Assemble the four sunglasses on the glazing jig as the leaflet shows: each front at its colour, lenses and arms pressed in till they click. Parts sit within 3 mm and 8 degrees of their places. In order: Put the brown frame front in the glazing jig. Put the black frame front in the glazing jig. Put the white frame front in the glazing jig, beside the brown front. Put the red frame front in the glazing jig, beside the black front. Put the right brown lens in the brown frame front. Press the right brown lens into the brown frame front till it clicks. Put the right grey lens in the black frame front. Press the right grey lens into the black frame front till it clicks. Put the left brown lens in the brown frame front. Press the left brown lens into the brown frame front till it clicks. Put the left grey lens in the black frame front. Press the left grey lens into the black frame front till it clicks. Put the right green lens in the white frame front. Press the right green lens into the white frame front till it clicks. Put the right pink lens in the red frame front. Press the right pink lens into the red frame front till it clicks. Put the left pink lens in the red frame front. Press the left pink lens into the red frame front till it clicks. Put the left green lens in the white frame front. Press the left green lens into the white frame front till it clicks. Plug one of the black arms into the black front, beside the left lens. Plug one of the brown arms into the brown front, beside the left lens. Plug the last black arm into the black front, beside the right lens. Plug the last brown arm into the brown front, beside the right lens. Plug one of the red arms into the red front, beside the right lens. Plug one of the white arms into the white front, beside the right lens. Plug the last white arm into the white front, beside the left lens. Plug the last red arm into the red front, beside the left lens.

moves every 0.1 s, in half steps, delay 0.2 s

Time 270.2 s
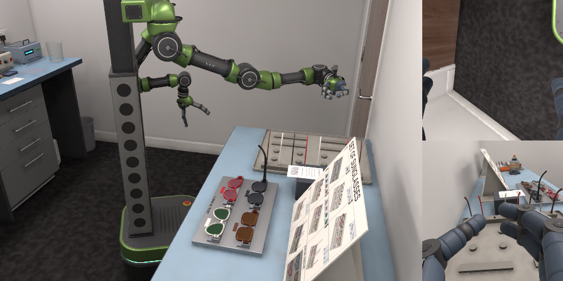C525 R623629625473507404404500527014t500484645i512515646m488515647e536620666 L476709758553584491416553508126t500575645i512426647m488426647e375652753

B496447500
B496442500
B496441500
B497446500
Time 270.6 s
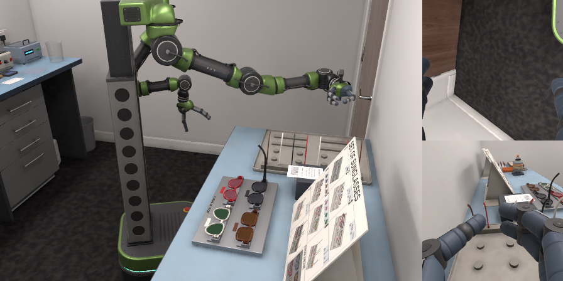C525 R624629602473508404404500527014t500484645i512515646m488515647e538620644 L477709735553585491416553508126t500575645i512426647m488426647e376652733

B497454500
B498466500
B499480500
hold
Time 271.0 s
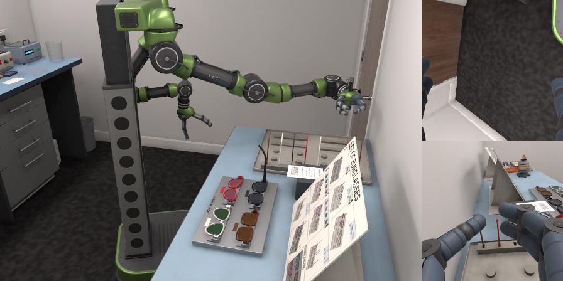C525 R626629581473508404404500527014t500484645i512515646m488515647e539620624 L479709715553585491416553508126t500575645i512426647m488426647e378652712

hold
hold
hold
hold
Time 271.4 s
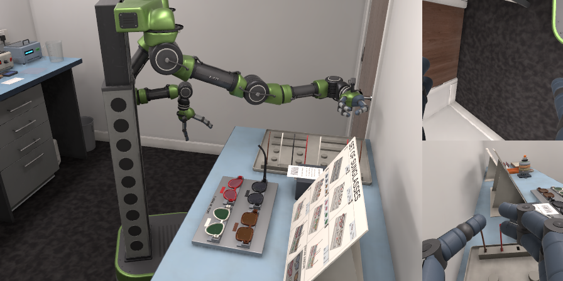C525 R626629582473507404404500527014t500484645i512515646m488515647e539620623 L479709715553585491416553508126t500575645i512426647m488426647e379652710

hold
hold
hold
hold
